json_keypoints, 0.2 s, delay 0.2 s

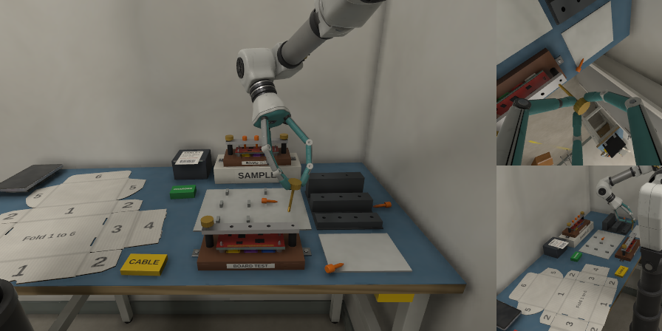R 298 -465 164, -59 -30 -75, -61 -44 66, 20, tips 0 -12 197, 17 6 199, -18 6 199. Base. Camera -218 -435 435, 91 11 -41, 10 -99 -4
{"arm": {"points": [369.2, -429.0, 253.1, 310.2, -456.3, 150.2, 285.8, -474.2, 176.8], "thumb": [0.0, -12.1, 196.8], "index": [17.3, 5.7, 198.7], "middle": [-18.2, 6.1, 198.7]}, "base": [0.0, 0.0, 0.000]}

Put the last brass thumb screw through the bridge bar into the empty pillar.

{"arm": {"points": [368.0, -417.3, 224.4, 295.2, -459.6, 137.9, 281.0, -467.8, 157.7], "thumb": [0.0, -11.8, 196.7], "index": [6.2, 3.5, 195.5], "middle": [-7.9, 3.9, 195.3]}, "base": [0.0, 0.1, 0.000]}
